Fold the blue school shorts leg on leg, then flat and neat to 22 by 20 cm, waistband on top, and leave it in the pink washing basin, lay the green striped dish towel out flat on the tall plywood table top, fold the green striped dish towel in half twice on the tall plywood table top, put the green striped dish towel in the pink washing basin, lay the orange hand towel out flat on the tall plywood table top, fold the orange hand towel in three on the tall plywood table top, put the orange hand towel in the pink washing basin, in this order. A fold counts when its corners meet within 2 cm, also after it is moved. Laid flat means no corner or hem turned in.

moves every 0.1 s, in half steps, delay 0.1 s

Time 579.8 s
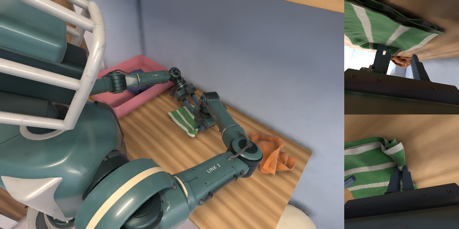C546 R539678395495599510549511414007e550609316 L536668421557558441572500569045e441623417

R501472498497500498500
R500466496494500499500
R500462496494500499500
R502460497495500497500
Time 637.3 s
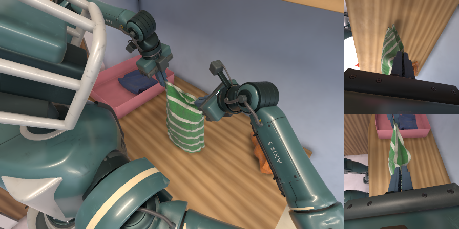C546 R523596357461565565567473569004e559587252 L495600385527596512567473569003e418550420

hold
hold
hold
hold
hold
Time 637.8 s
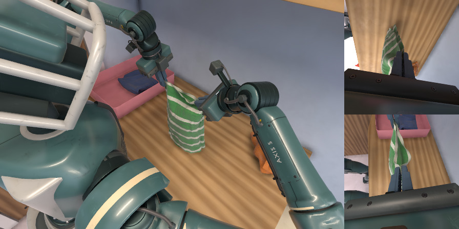C546 R523596357461565565567473569004e559587252 L495600385527596512567473569003e418550420

B494500500
B483500500
B470500500
B458500500
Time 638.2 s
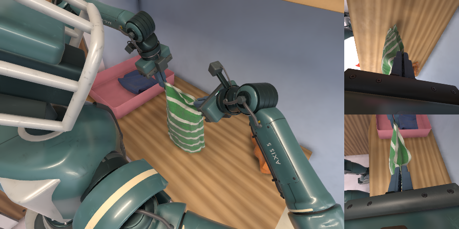C546 R520596354460565565568473569004e555587248 L493600382526596512567473569003e413550415

B449500500
B441500500
B436500500
B434500500
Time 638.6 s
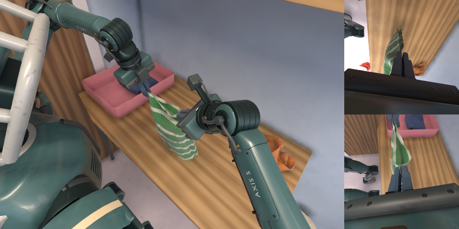C546 R504596338460565565567473569004e538587231 L477600366526596512567473569003e396550398

B435500500
B437500501
B442500501
B449500500
